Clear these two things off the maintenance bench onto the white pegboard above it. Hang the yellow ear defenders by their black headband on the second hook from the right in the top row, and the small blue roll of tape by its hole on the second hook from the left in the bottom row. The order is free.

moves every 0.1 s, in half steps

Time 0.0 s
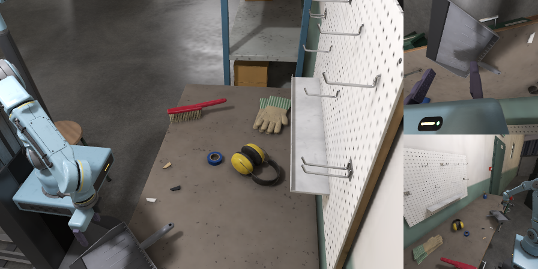C542 R407708392501600500519500598072e358613439

hold
B505500500
B517500500
B529500500
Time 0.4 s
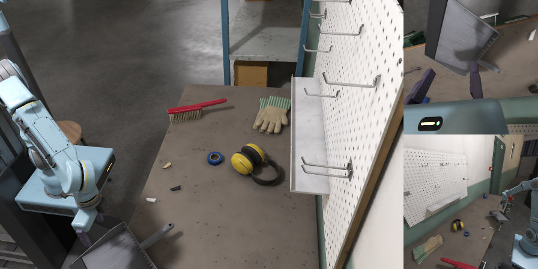C542 R411708391501600499519500598072e360613438

B527500500
hold
hold
hold
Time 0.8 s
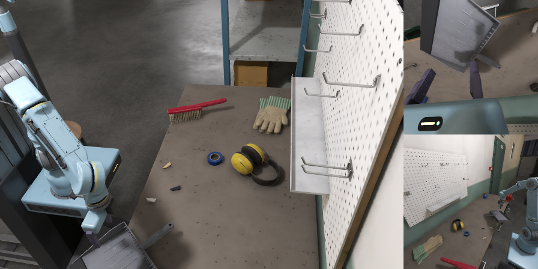C542 R416708390501600499519500598072e367613437

hold
hold
hold
hold
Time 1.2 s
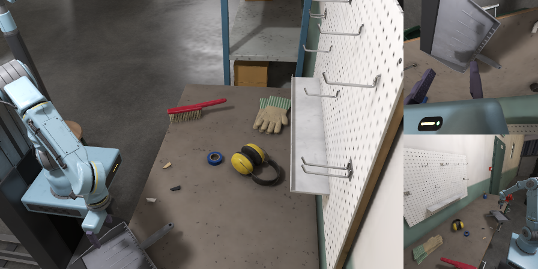C542 R416709390501600500519500598072e367613437

R507502509
R514504521
R528508540500498498500
R542512558500496496500
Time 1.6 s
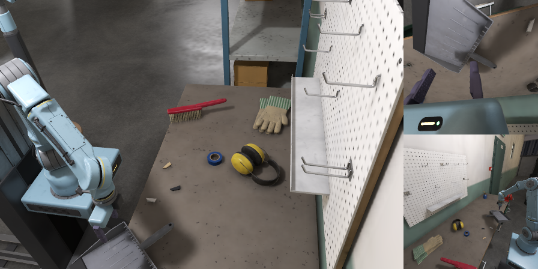C542 R421710396502600499518500598072e368613438

R553516573500496496500
R558518581500496496500
R560518585500496496500
R563518586500496496500
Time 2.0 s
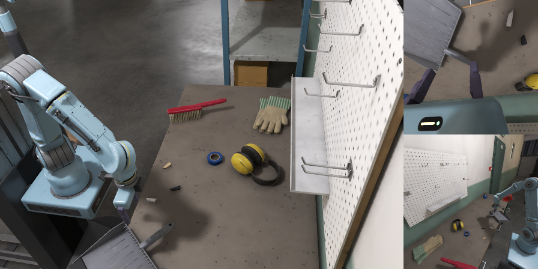C542 R434714414505600499515500599072e373613442

R560518585500498496500
R560518585499498494500
R561518587499496494500
R560518585500496496500
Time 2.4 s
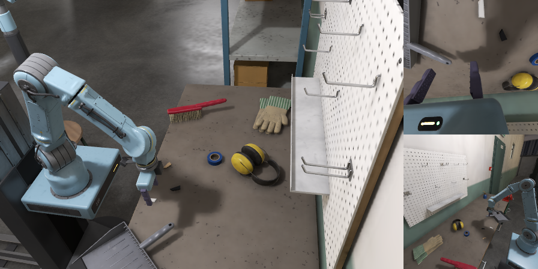C542 R447718433508600499513500599072e381614445

R560518585502496496500
R560518585500496496500
R560518585499496494500
R560518585499496494500e552520517
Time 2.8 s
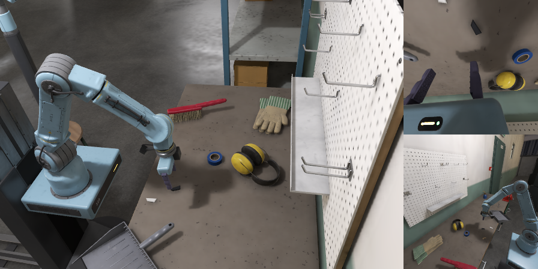C542 R460722452512599499510500600072e392618449

R560518583500496496500
R562520584500496496500
R561520587499496494500
R558518585499496494500
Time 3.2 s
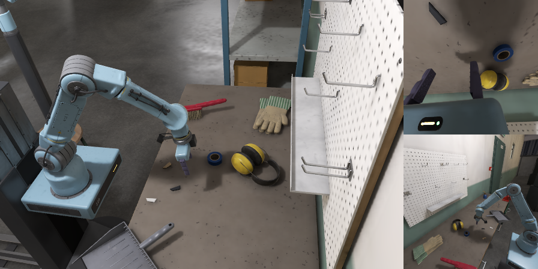C542 R474726471515599499507500600072e404623455

R558522583500496496500
R558528581500496496500
R556536577499498494500
R553544575499496494500
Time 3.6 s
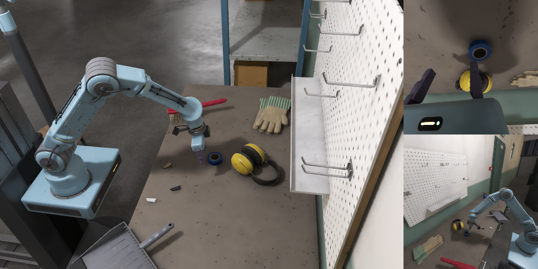C542 R487733489518598499504500600072e417631465

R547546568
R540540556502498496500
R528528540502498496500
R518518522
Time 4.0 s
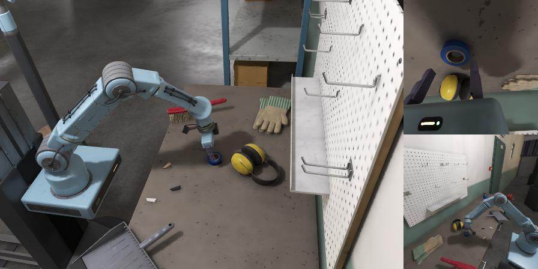C542 R494741500520598500502500600072e425640473

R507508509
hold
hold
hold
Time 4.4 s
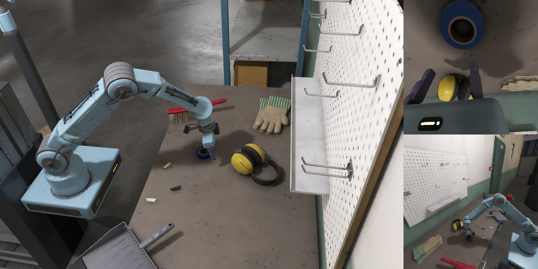C542 R495741500520598500502500600072e426641474

hold
R492500505
R481500512
R470500521
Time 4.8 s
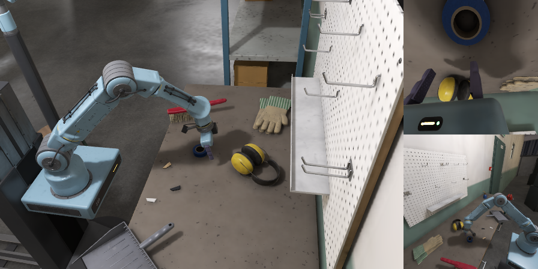C542 R492741502521598500502500600072e426640475

R462498524498498498500
R466500521
R477500514
R489500507
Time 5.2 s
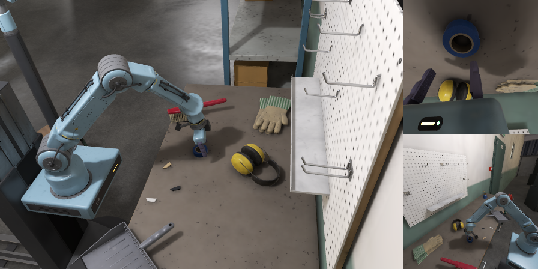C542 R486741506521598499501500600072e422637479

hold
hold
hold
R493500507
R485500513
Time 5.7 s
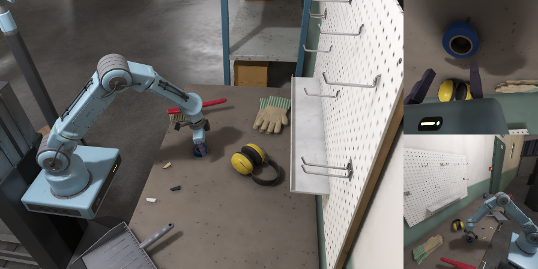C542 R485741507521598499501500600072e421636480

R476500520
R472500523500502502500e489492507
R474498523
R483498516
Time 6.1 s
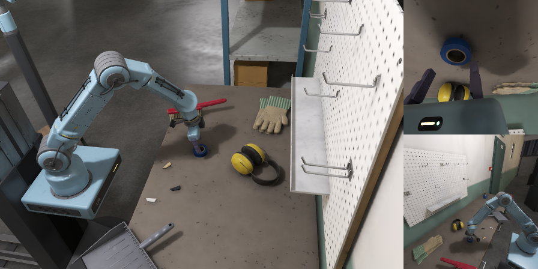C542 R479741511520598499502500600072e419635482

R491500509
hold
R500500500502500500500
R500500500
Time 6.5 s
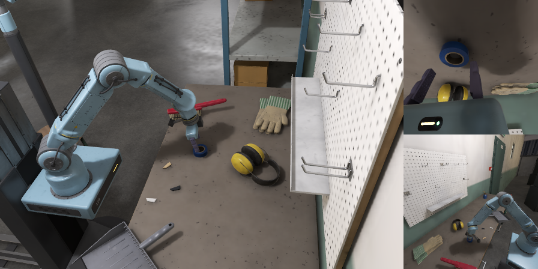C542 R478741513520598500502500600072e419635482

hold
hold
R500504500
R502508500
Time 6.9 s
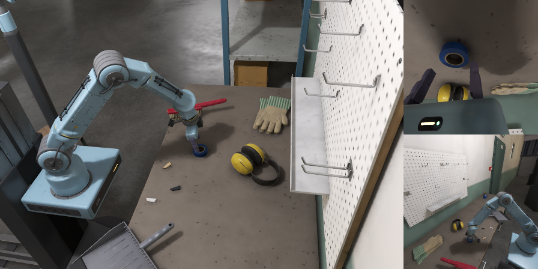C542 R478742513520598500502499600072e419635482

R504514500
R506520499
R506526499
R506528499
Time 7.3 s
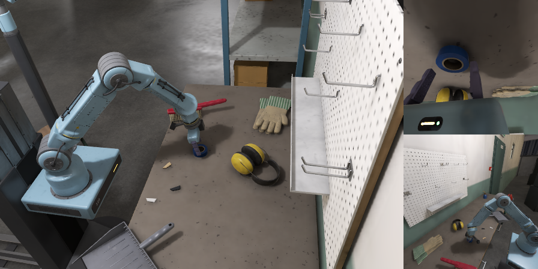C542 R480746512520598500502499600072e421637483

R506528499
R506524499
R504516500
R502510500498498498500
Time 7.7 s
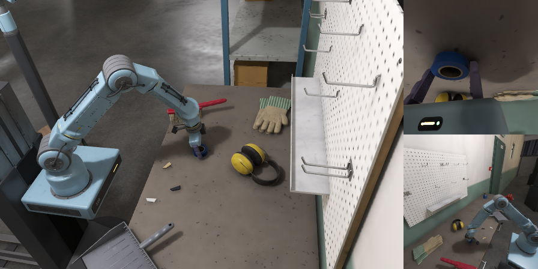C542 R481751512521598500502500600072e424640485

hold
R500500500500500500500
hold
hold
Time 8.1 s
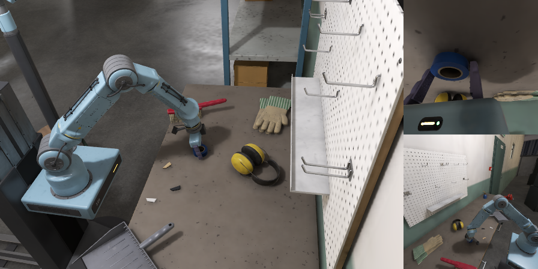C542 R481751512521598500502500600072e424641485

R500500496500500500460
R499500492500500500460
R499500494500500500460
R500500498500500500460
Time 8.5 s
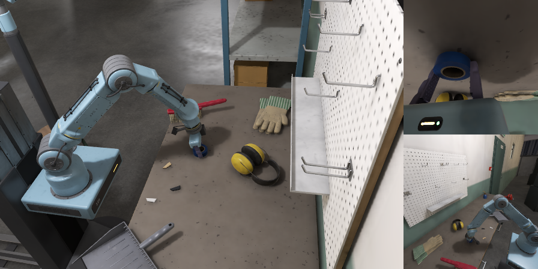C542 R481751511521598500502500600059e424640485

R500500500500500500490
R500500500500500500490
R500500500500500500490
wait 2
R500496500
R500486500e500486500
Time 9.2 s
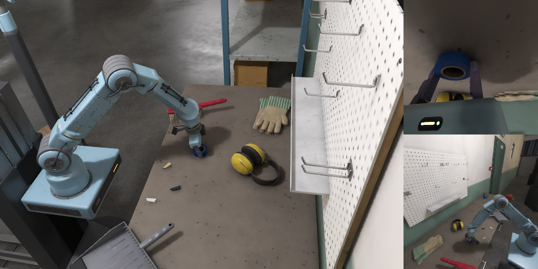C542 R481751511521598500502500600059e424640484

R500472500e502472500
R500460500e500460500
R500452500e498456498
R500450500e498454498
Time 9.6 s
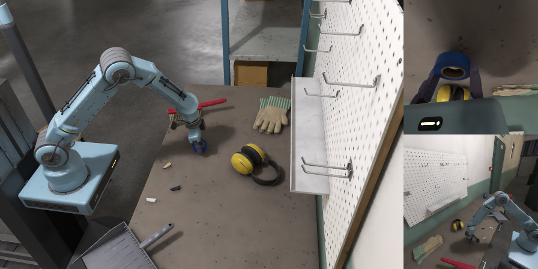C542 R481742511521598500502500600059e424632484

R500454500e500456500
R500458500e500458500
R500458500e500460500
R500462500e500462500
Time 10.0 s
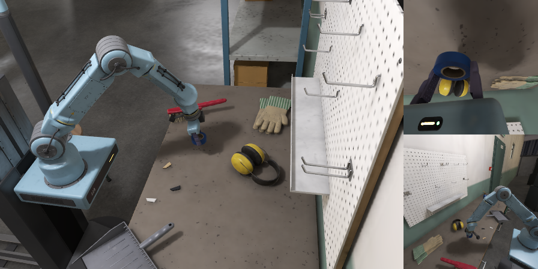C542 R481732511521598500502500600059e423622484

R500462500e500462500
R500462500e500462500
R500462500e500462500
R500464500e502464502
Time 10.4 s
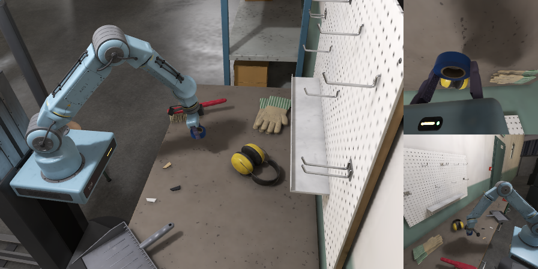C542 R481724511521598500502500600059e423614484

R500472500e504466504
R500484500e506478503
hold
R500500500
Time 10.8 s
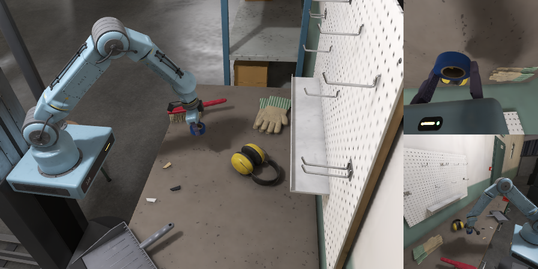C542 R481720511521598500502500600059e424609484

hold
hold
R500496500
R500488500500500496500
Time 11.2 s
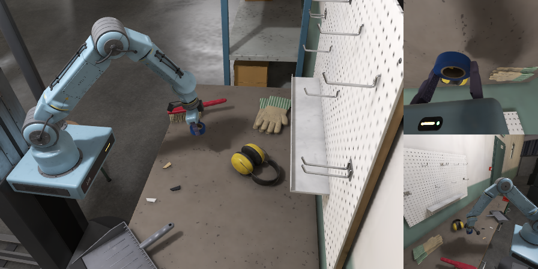C542 R481720511521598500502500600059e424609484

R502476500499500490500
R502452502500500482500
R508432499500500476500
R518420496499500470500
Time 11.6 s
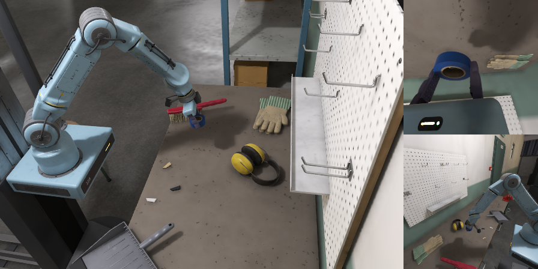C542 R482708511536593500501500600059e416602487

R533416493499500464500
R551420487498500462500
R565430484499500464500
R575440481499500464500
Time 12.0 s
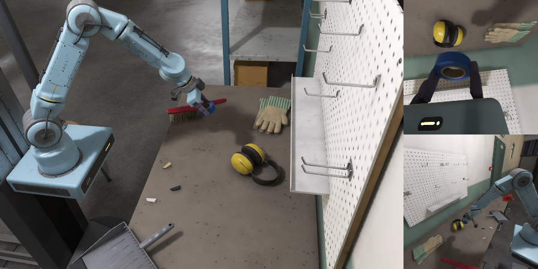C542 R494692508560580499501500600059e405596495

R576446481499500466500
R576448481499500466500
R576446479499502466500
R578440480499502464500
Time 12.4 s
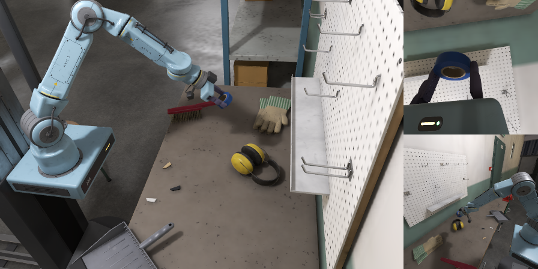C542 R511680503578563498502500600059e404601509

R580434480500500462500
R576428481500500462500
R573424481498500462500e519554550
R569420483498500460500
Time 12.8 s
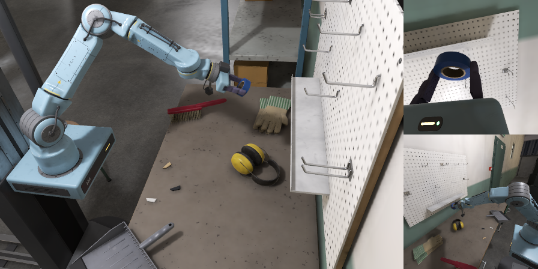C542 R527664499592538498502500600059e407611520

R567420484498500462500
R565418482498500462500
R564418480500500462500
R563420484500500462500e545560508
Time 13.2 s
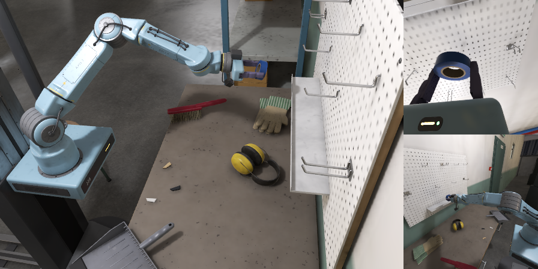C542 R541645495599511498502500600059e414621524

R563420482500500462500e550566501
R559424482501500464500
R553432483499502468500
R541448486500502474500
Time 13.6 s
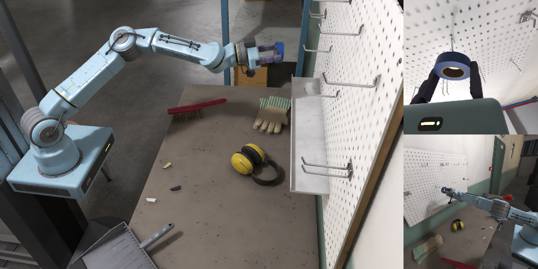C542 R553628492599485498502501600059e425633522

R527468491500500482500
R515484492501500490500
hold
hold
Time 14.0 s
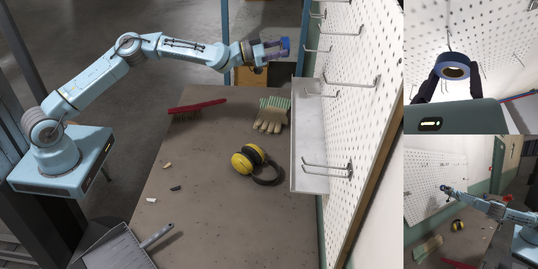C542 R556625491598479498502500600059e429638519

hold
hold
hold
R506500497500504500500
R516500494500506502500
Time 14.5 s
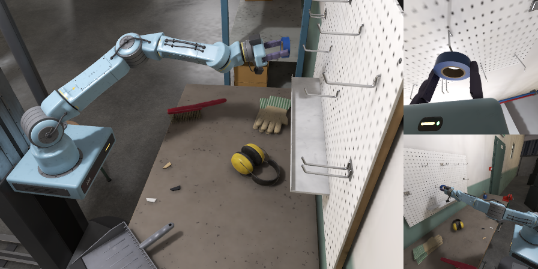C542 R557625490598479496504500600059e429639519

R527500491500510502500
R535498487500512502500
R541500488500510502500
R543498488500508502500
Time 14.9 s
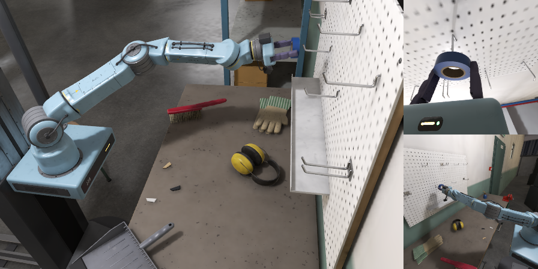C542 R565625488598481489511500599059e435644513

R541502488
R537502492
R535504493
R529506493
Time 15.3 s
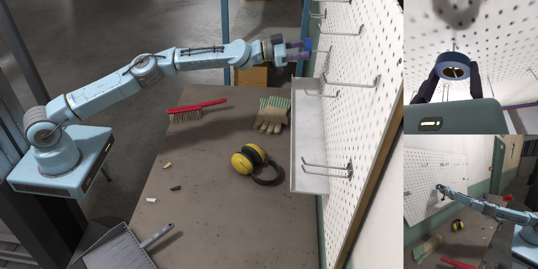C542 R573625486597481488513500599059e442650501

R524512496
R518516498
R512520497
R508518497
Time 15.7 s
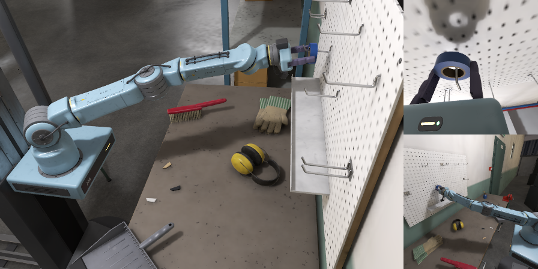C542 R577629485597481488513500599059e447655492

R506512501
R504508500
R502506498
hold
hold
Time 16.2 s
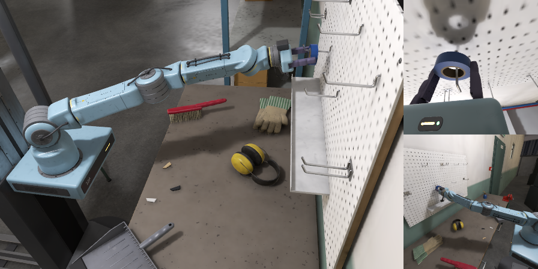C542 R577630485597481488512501599059e448657490

R502506500502500500513
R502506502
R500504504
R497496506
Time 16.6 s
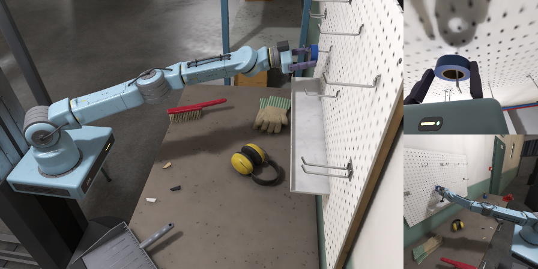C542 R577631486597481488512500599072e448658490

R493496507
R486500501
R472504503500502502500
R460510506503502506500
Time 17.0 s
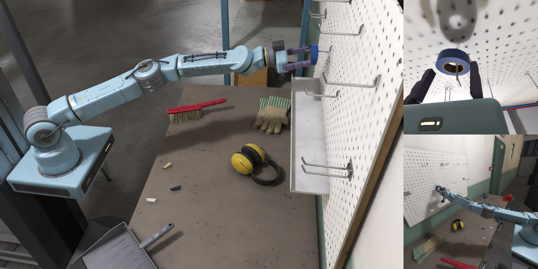C542 R573631486598482487513500599072e444655500

R448516507505504512500
R440524506508508519500
R440538506512510525500
R446550503515510529500
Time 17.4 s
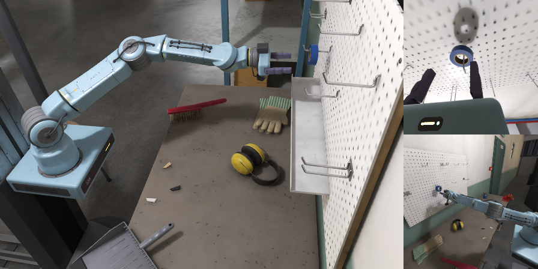C542 R560638488598498481519494598072e432640516

R457562496513512531500
R465570493513512533500
R471576493515512533500
R471578489515512531500
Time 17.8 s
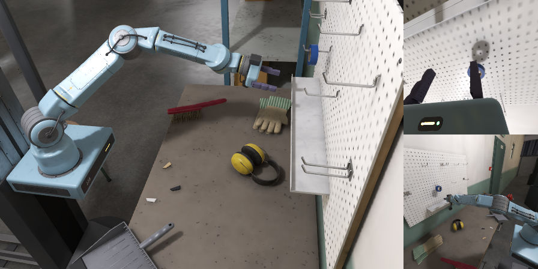C542 R552654487594524474529489595072e426630517

R469580491515510531500
R469578493515510533500
R469576491515512533500
R469578491515512533500
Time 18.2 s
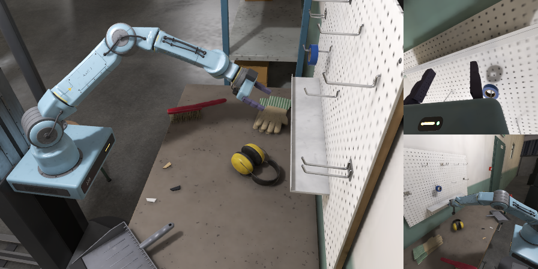C542 R545672486583548471540487591072e426625512

R469578493513510531500
R467578493513510531500
R467578493515512531500
R467576493515512533500
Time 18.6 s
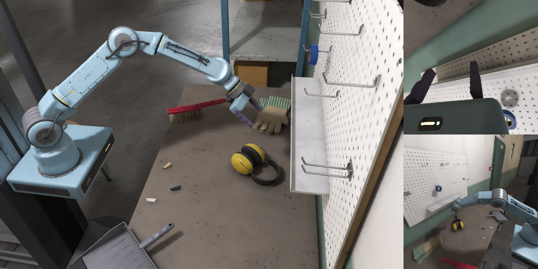C542 R538689484566569471550487586072e428624506

R467578493515510533500e522508462
R467576495515510531500e523512464
R467576495515512531500
R468576497515512531500
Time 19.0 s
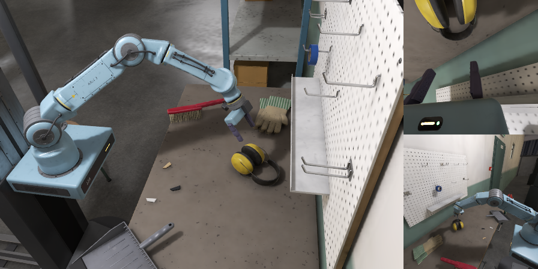C542 R531706483546586476560491580072e433628499

R469576495515510531500
R471578495515510533500
R478572498513510529500
R482562500512508525500
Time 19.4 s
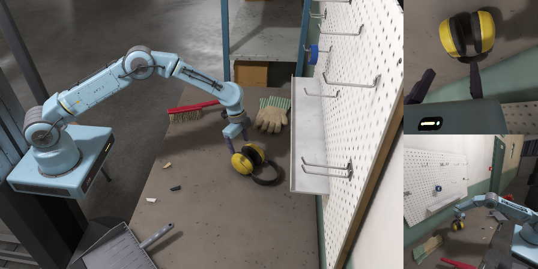C542 R525722483523596483567497574072e440636493

R486546499510506519500
R492530497505504514500
R494514503503502506500
R498504500
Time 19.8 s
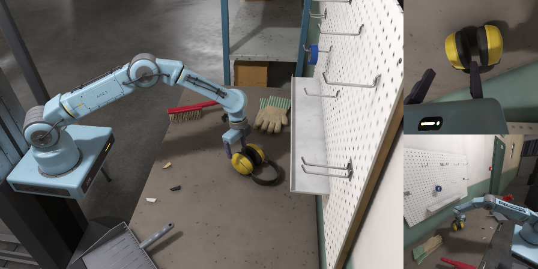C542 R523728483515598486569500572072e443642490

hold
hold
R502504500
R502510498500502500500
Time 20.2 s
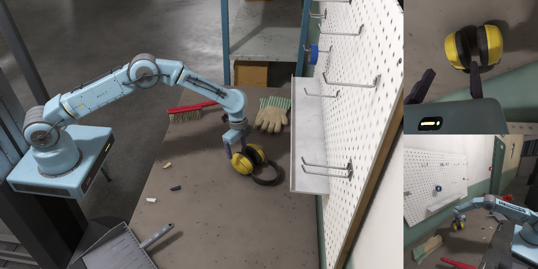C542 R524728483515598486569500572072e443642490

R504518496500504500500
R505526493
R505534493498502500500
R507538493
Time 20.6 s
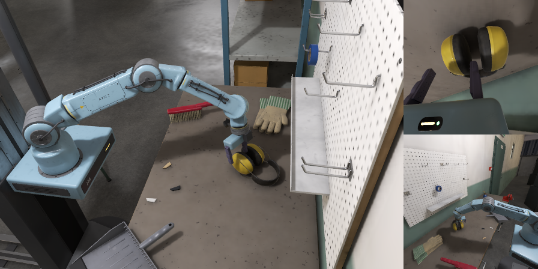C542 R525734481515598485571500571072e445647490

R509538493500500500500
R507536491
R507534491
R505530493
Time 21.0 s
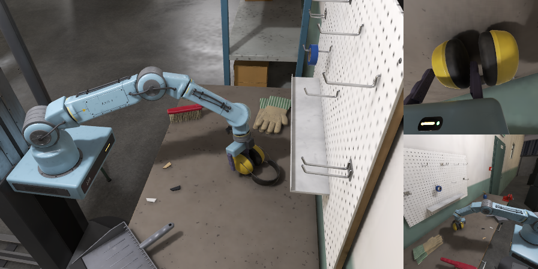C542 R527742479514598485571500571072e447654488

R504522496
R502512498
hold
hold
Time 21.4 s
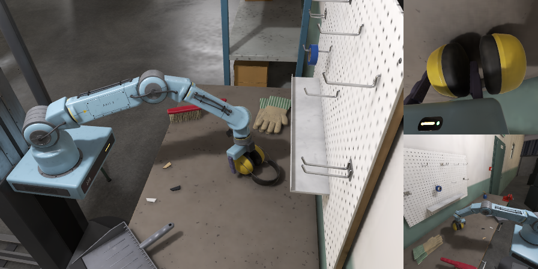C542 R527745479515598485571500571072e448657488

hold
R500500498500500500460
R498500496500500500460
R498500496500500500460
R498500498500500500460
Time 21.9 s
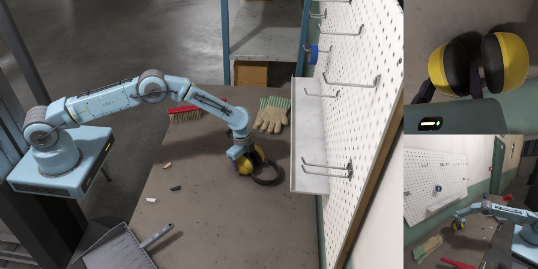C542 R527745479515598485571500571052e448656488

R498500498500500500460
R498500498500500500490
R498492500500500500490
R498480500500500500490
